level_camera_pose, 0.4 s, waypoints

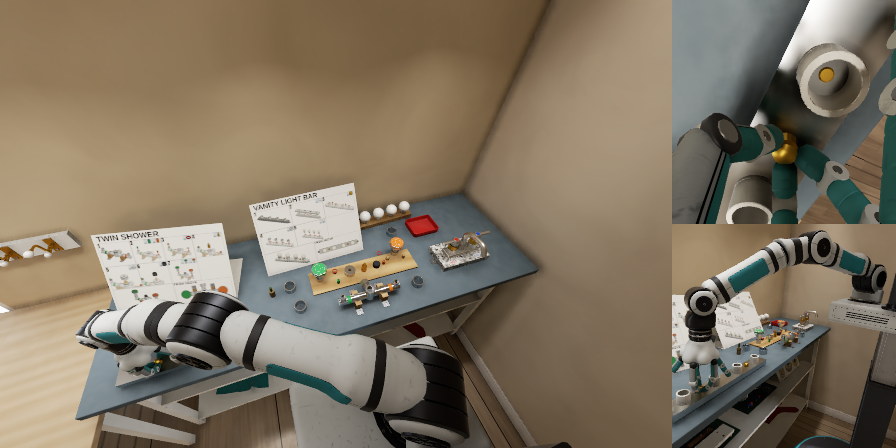R -548 861 243, 0 100 0, -17 0 -99, 13, tips 0 -15 146, 100 -32 140, 10 12 146, -8 12 145, -99 -32 140. Base. Camera 910, 0 72 69, 100 0 0
R363715311500600500483500401013t500500500i500500500m500500500r500500500l500500500 B500500500

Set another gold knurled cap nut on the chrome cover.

R363714311500600500493500400015t500499500m500501500r500501500
